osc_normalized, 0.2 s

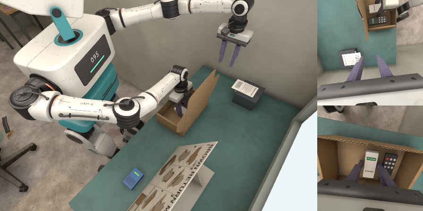R 474 115 18, 13 -4 -99, 31 95 0, 52. L 619 309 227, 0 -1 -100, -95 31 0, 44. Base. Camera 590 -420 826, -25 53 -81, 94 34 -7

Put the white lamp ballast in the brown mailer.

[0.000, -0.001, 0.030, 0.000, 0.000, 0.000, 0.18, 0.003, 0.002, 0.009, 0.004, 0.009, -0.028, 0.31, 0.000, 0.000, 0.000]
